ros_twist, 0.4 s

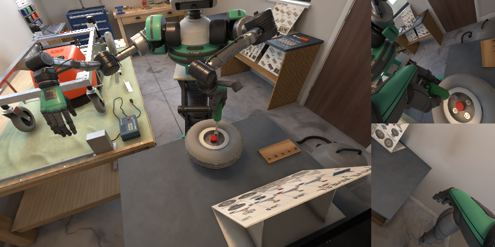R 583 -437 281, 0 0 -100, 89 46 0, 95, tips 15 -8 124, 21 102 126, 4 102 125, -12 103 122, -27 100 104. L 471 101 254, 1 -1 -100, 88 -47 1, 24, tips 15 -27 124, 24 -66 125, 7 -66 125, -10 -43 56, -22 -42 51. Base. Camera 1016 50 690, -72 -11 -69, -8 99 -7

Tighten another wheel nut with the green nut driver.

right_twist: {linear: {x: 0.000, y: 0.000, z: 0.000}, angular: {x: 0.00, y: 0.00, z: 0.00}}
right_gripper: {position: 0.095}
right_thumb: {thumb_x: 0.000, thumb_y: 0.000, thumb_z: 0.000}
right_index: {index_x: 0.000, index_y: 0.000, index_z: 0.000}
right_middle: {middle_x: 0.000, middle_y: 0.000, middle_z: 0.000}
right_ring: {ring_x: 0.000, ring_y: 0.000, ring_z: 0.000}
right_little: {little_x: 0.000, little_y: 0.000, little_z: 0.000}
left_twist: {linear: {x: -0.001, y: 0.000, z: -0.001}, angular: {x: 0.01, y: 0.01, z: -0.03}}
left_gripper: {position: 0.010}
left_thumb: {thumb_x: 0.000, thumb_y: 0.000, thumb_z: 0.000}
left_index: {index_x: 0.000, index_y: 0.000, index_z: 0.000}
left_middle: {middle_x: 0.000, middle_y: 0.000, middle_z: 0.000}
left_ring: {ring_x: 0.000, ring_y: 0.000, ring_z: 0.000}
left_little: {little_x: 0.000, little_y: 0.000, little_z: 0.000}
cmd_vel: {linear: {x: 0.000, y: 0.000}, angular: {z: 0.000}}
